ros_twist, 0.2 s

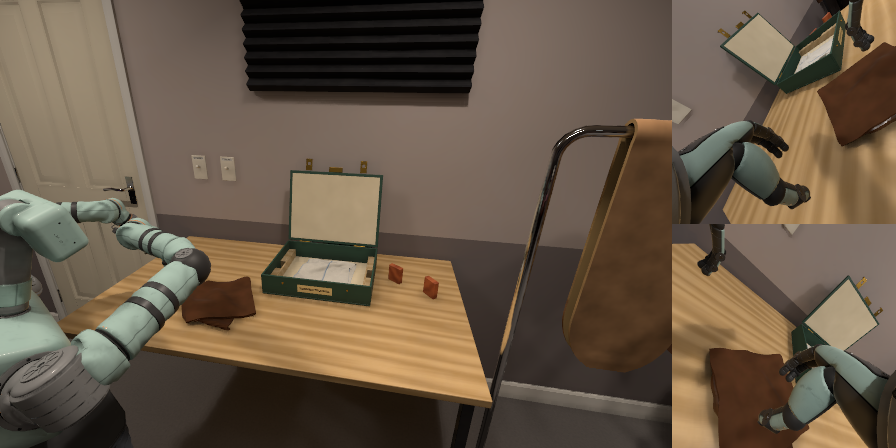R 511 176 165, 8 1 -100, 99 7 8, 49, tips 12 8 104, 18 70 105, 3 70 105. L 529 388 166, 7 -2 -100, -98 21 -7, 50, tips 12 -8 104, 17 -70 105, 3 -71 105. Base. Camera 92 -815 703, 73 58 -37, 62 -78 1

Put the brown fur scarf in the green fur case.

right_twist: {linear: {x: 0.012, y: -0.022, z: -0.008}, angular: {x: -0.01, y: 0.00, z: -0.04}}
right_gripper: {position: 0.049}
right_thumb: {thumb_x: 0.005, thumb_y: 0.006, thumb_z: 0.000}
right_index: {index_x: 0.000, index_y: 0.000, index_z: 0.000}
right_middle: {middle_x: 0.000, middle_y: 0.000, middle_z: 0.000}
left_twist: {linear: {x: 0.024, y: -0.029, z: -0.004}, angular: {x: 0.00, y: 0.01, z: -0.04}}
left_gripper: {position: 0.049}
left_thumb: {thumb_x: 0.000, thumb_y: -0.006, thumb_z: 0.000}
left_index: {index_x: 0.000, index_y: 0.000, index_z: 0.000}
left_middle: {middle_x: 0.000, middle_y: 0.006, middle_z: 0.000}
cmd_vel: {linear: {x: 0.000, y: 0.000}, angular: {z: 0.00}}
